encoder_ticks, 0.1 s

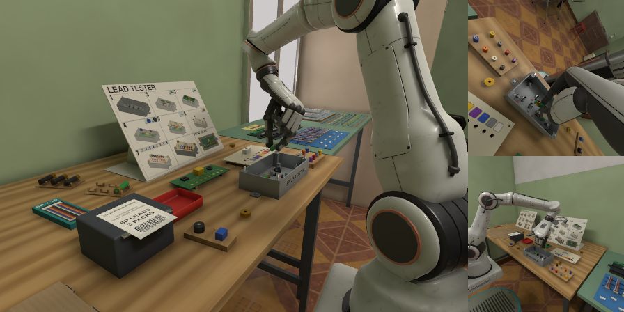R joints 37 20 82 -60 134 81, 421 -312 105, 15 25 -96, -98 -9 -18, 0, tips 20 51 176, 23 80 178, 10 64 89, -14 61 79, -31 59 72. Torso joints 321. Base. Camera 120 428 317, 49 -82 -31, -85 -52 2
2474,2273,2983,1366,3575,2975,0,20,51,176,23,80,178,10,64,89,-14,61,79,-31,59,72,321,0,0,2048

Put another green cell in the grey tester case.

2502,2283,2997,1413,3548,3053,0,22,66,171,25,66,173,10,64,89,-14,61,79,-30,59,72,321,0,0,2048
